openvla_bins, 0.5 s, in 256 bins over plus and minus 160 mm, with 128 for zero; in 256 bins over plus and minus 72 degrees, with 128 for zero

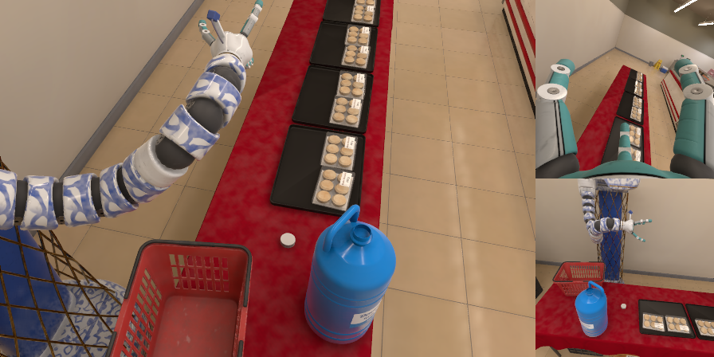R -72 -347 1010, 6 -69 72, 98 17 7, 142, tips 0 -82 147, 71 41 147, -71 41 147. Camera 1194, 2 -67 -74

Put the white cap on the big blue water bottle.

128 139 141 128 128 128 255 128 128 128 128 128 128 128 128 128
